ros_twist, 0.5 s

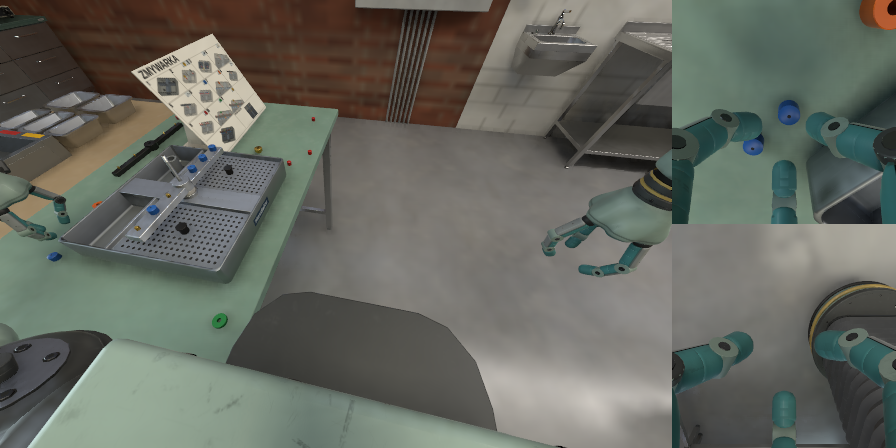R 411 -381 103, 0 0 -100, -87 50 0, 48, tips 0 -32 147, 28 16 147, -28 16 147. L 283 736 61, 0 0 -100, 97 -25 0, 35, tips 0 25 147, 22 -13 147, -22 -12 147. Base. Camera 98 16 473, 62 12 -78, 20 -98 0

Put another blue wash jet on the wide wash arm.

right_twist: {linear: {x: 0.000, y: 0.000, z: 0.000}, angular: {x: 0.00, y: 0.00, z: 0.00}}
right_gripper: {position: 0.048}
right_thumb: {thumb_x: 0.000, thumb_y: 0.000, thumb_z: 0.000}
right_index: {index_x: 0.000, index_y: 0.000, index_z: 0.000}
right_middle: {middle_x: 0.000, middle_y: 0.000, middle_z: 0.000}
left_twist: {linear: {x: 0.003, y: -0.010, z: -0.057}, angular: {x: 0.00, y: 0.00, z: -0.23}}
left_gripper: {position: 0.035}
left_thumb: {thumb_x: 0.000, thumb_y: 0.000, thumb_z: 0.000}
left_index: {index_x: 0.000, index_y: 0.000, index_z: 0.000}
left_middle: {middle_x: 0.000, middle_y: 0.000, middle_z: 0.000}
cmd_vel: {linear: {x: 0.000, y: 0.000}, angular: {z: 0.000}}
